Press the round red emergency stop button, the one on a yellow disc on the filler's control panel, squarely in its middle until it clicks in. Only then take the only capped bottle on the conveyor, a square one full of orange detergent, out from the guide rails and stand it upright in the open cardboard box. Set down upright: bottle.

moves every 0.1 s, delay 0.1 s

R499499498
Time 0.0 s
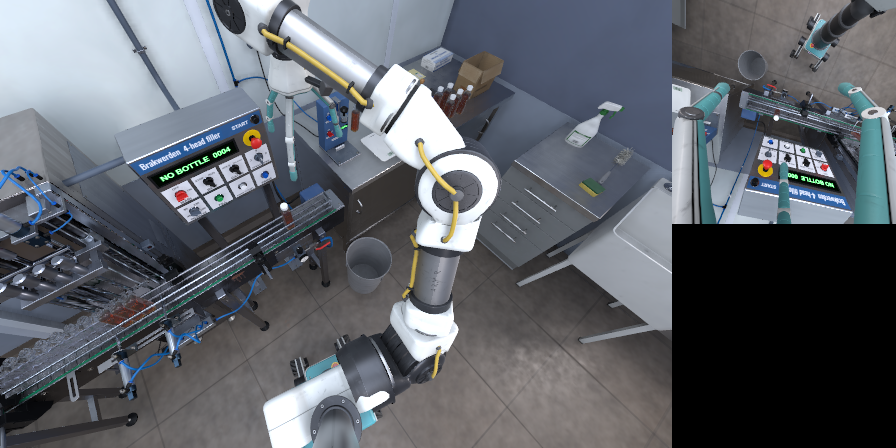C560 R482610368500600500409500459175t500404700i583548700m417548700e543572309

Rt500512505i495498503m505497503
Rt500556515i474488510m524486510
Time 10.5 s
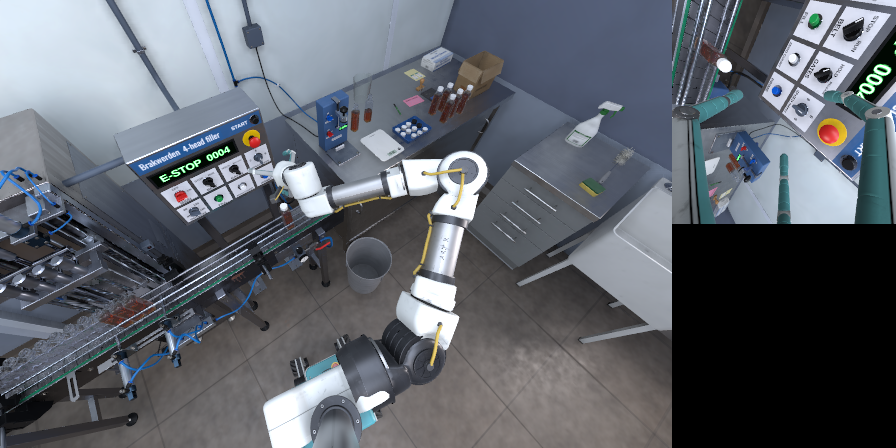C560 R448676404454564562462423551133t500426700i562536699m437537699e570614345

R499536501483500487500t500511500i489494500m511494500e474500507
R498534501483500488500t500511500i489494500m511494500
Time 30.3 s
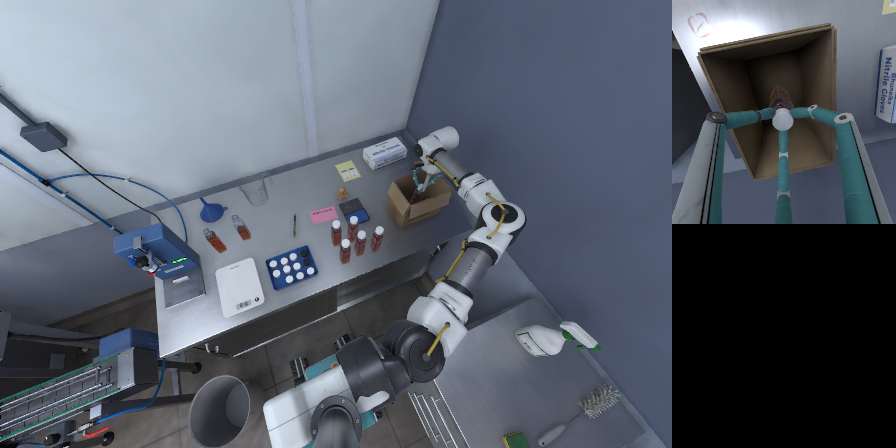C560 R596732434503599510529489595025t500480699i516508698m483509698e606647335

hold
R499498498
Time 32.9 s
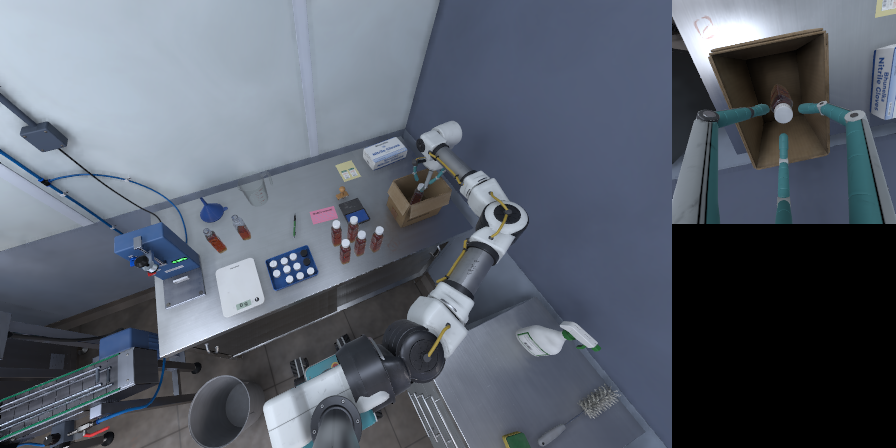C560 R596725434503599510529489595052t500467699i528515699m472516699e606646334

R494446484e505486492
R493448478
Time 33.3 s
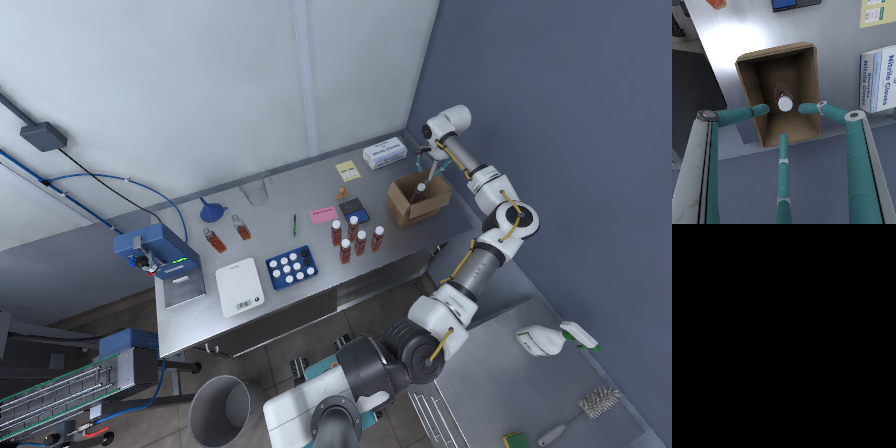C560 R595707430503599510529489595052t500467699i528516699m472516699e609641331

R493472479
R494479484
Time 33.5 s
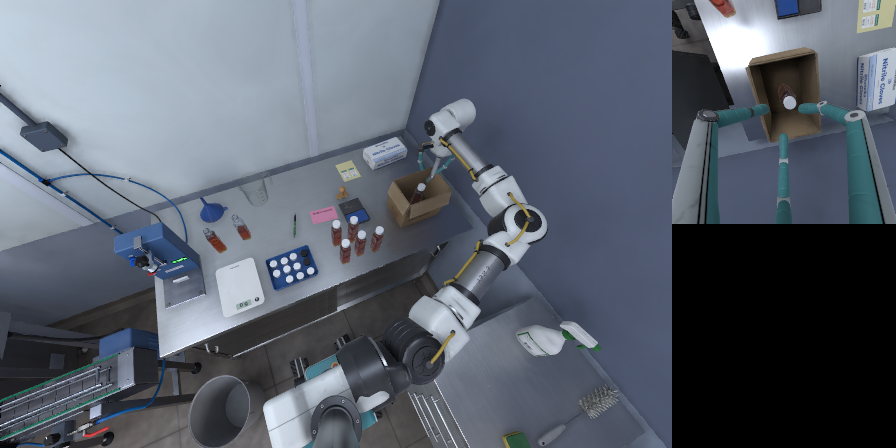C560 R594700426503599511529489595052t500467699i528516699m472516699e611641328

R496487490
hold
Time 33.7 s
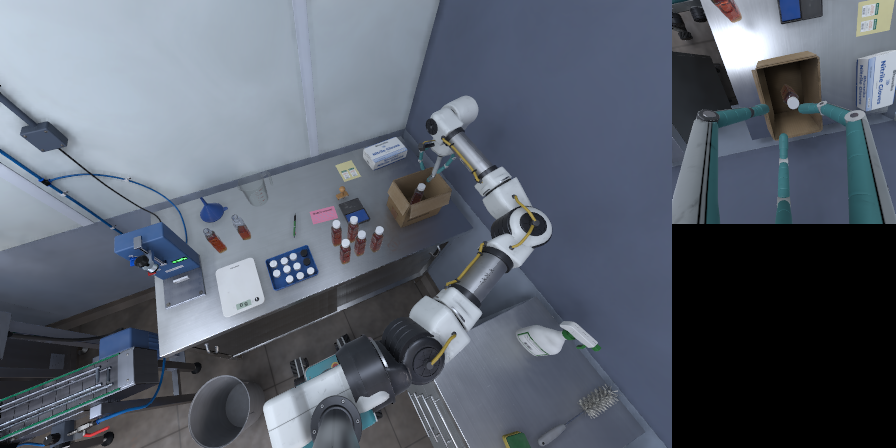C560 R593696423503599510529489595052t500467699i528516699m472516699e612641327

R499497497
hold
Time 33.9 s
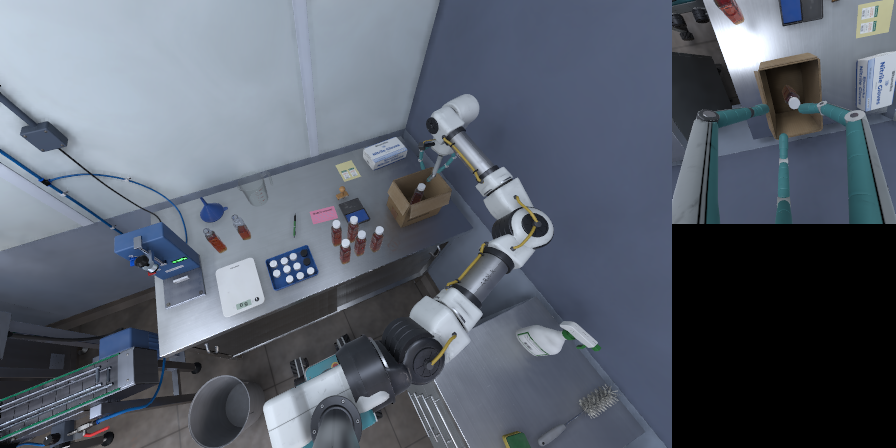C560 R593695422503599510529489595052t500467699i528516699m472516699e613641326

hold
hold
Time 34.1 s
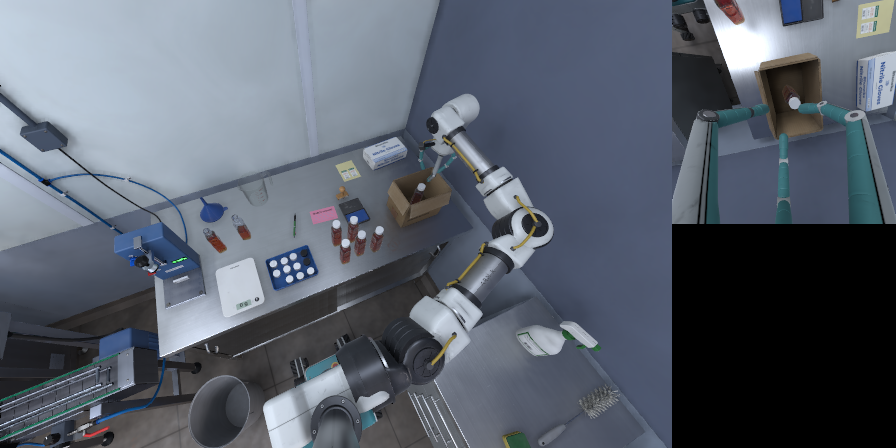C560 R593695422503599510529490595052t500467699i528516699m472516699e613640326

hold
hold
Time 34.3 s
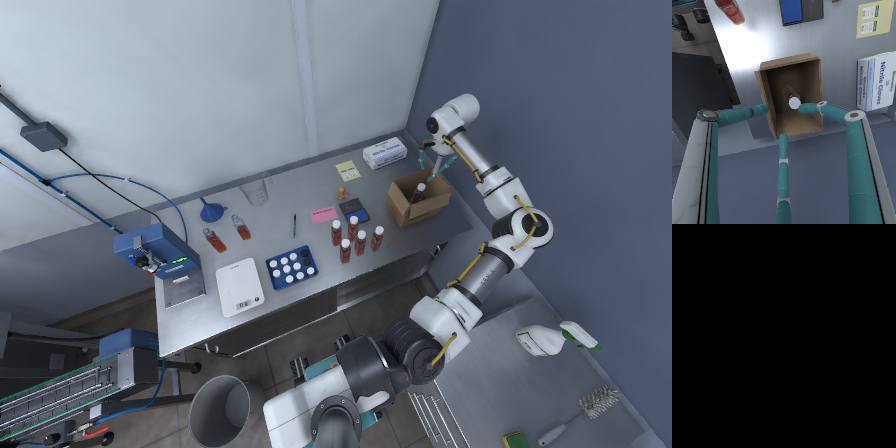C560 R593695422503599510529490595052t500467699i528516699m472516699e613640326

hold
hold
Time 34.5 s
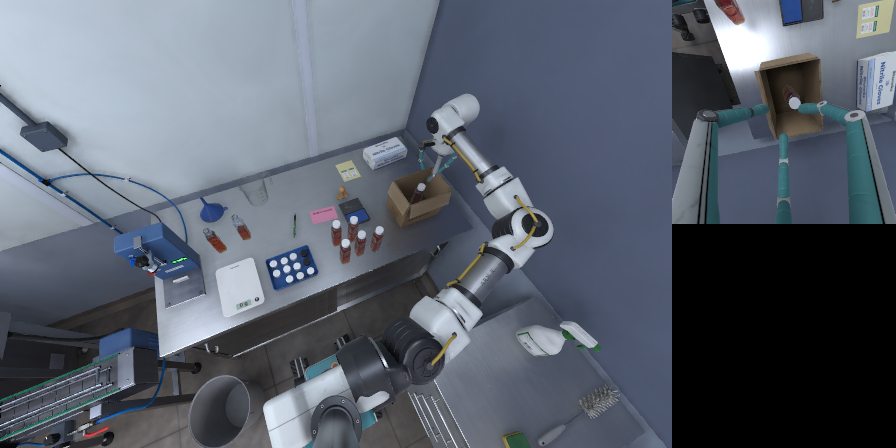C560 R593695422503599510529490595052t500467699i528516699m472516699e613640326

hold
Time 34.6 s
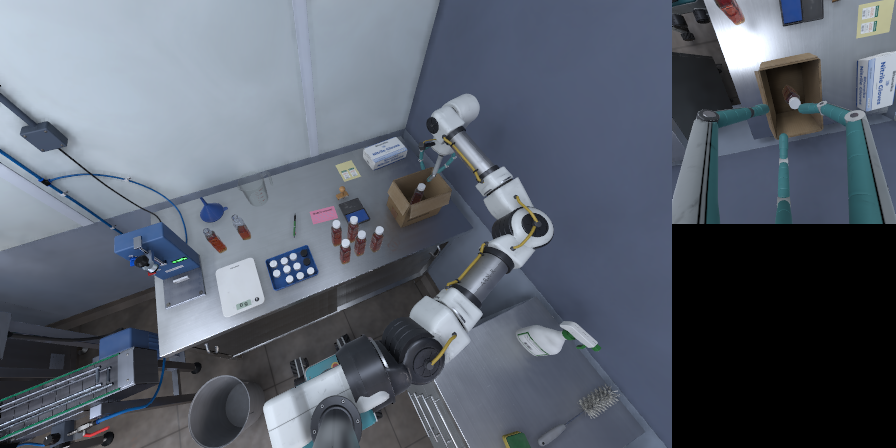C560 R593695422503599510529490595052t500467699i528516699m472516699e613640326

hold
hold
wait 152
done
